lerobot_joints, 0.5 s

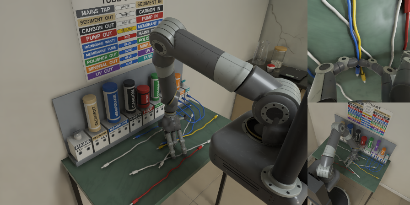R joints -23 64 -28 110 -104 -34 -28, 506 -11 867, -7 2 -100, -94 32 7, 0, tips 0 -14 158, 30 119 161, 0 8 158, -30 114 166. Torso joints 969. Base. Camera -139 623 1715, 65 -53 -55, -63 -78 0
{"j1.pos": -22.8, "j2.pos": 64.3, "j3.pos": -27.8, "j4.pos": 110.2, "j5.pos": -104.4, "j6.pos": -34.0, "j7.pos": -28.1, "grip.pos": 0, "thumb_x.pos": 0.0, "thumb_y.pos": -14.1, "thumb_z.pos": 157.8, "index_x.pos": 30.3, "index_y.pos": 119.5, "index_z.pos": 161.3, "middle_x.pos": 0.0, "middle_y.pos": 8.4, "middle_z.pos": 157.6, "ring_x.pos": -30.3, "ring_y.pos": 114.4, "ring_z.pos": 165.6, "t1.pos": 969.1, "forward.pos": 0.0, "left.pos": 0.0, "turn_left.pos": 0.0}

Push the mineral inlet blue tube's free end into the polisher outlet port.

{"j1.pos": -26.1, "j2.pos": 58.0, "j3.pos": -32.1, "j4.pos": 113.8, "j5.pos": -108.3, "j6.pos": -38.1, "j7.pos": -23.1, "grip.pos": 0, "thumb_x.pos": 0.0, "thumb_y.pos": 3.2, "thumb_z.pos": 147.2, "index_x.pos": 30.3, "index_y.pos": 104.4, "index_z.pos": 171.7, "middle_x.pos": 0.0, "middle_y.pos": -14.6, "middle_z.pos": 143.0, "ring_x.pos": -30.3, "ring_y.pos": 109.3, "ring_z.pos": 169.6, "t1.pos": 969.2, "forward.pos": 0.0, "left.pos": 0.0, "turn_left.pos": 0.0}
